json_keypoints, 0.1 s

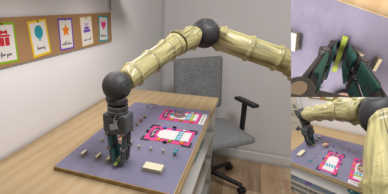R 744 283 47, 0 0 -100, 100 -2 0, 23. Camera 395 978 498, 33 -89 -31, -94 -35 -1
{"arm": {"points": [744.1, 283.1, 166.7, 722.6, 283.6, 46.7, 765.2, 282.7, 46.6]}}

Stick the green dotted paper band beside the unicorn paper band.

{"arm": {"points": [743.2, 283.0, 164.5, 721.8, 283.5, 44.5, 764.4, 282.6, 44.4]}}
